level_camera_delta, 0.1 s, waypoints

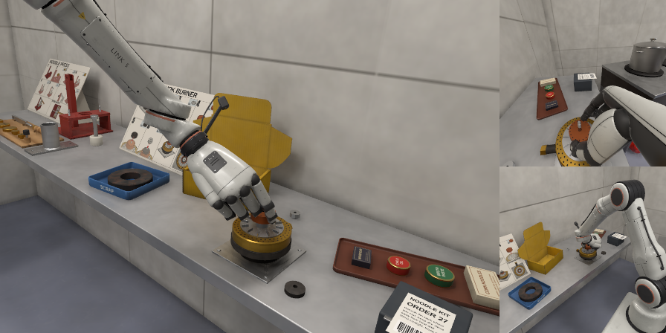R 51 371 708, 51 81 30, 50 0 -86, 29, tips 22 33 176, 22 103 178, 9 64 89, -14 60 80, -31 59 72. Camera 1285, 3 36 93, 100 -7 0

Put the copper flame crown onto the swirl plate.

R500500500500500500484t501524494i503476494m500500500r500500500l501499501
